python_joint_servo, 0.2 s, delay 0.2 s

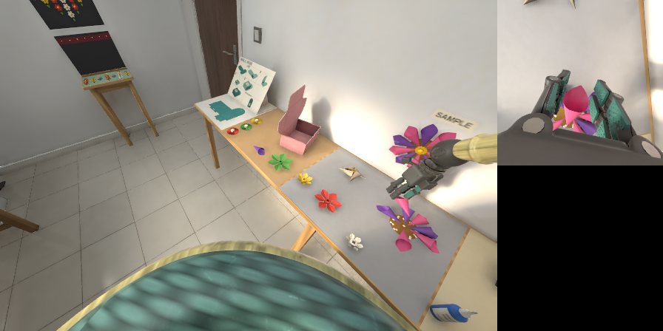R joints 144 40 -3 109 -51 -38 3, 648 -501 856, 1 1 -100, 22 -98 0, 45. Torso joints 602. Base. Camera 126 18 1449, 65 16 -75, 25 -97 0
arm.servo_j([2.513, 0.700, -0.056, 1.897, -0.894, -0.661, 0.048])
arm.gripper.move(0.045)
torso.move(0.602)
base.move(0.000, 0.000, 0.000)

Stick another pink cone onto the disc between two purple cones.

arm.servo_j([2.491, 0.704, -0.063, 1.899, -0.912, -0.639, 0.028])
arm.gripper.move(0.043)
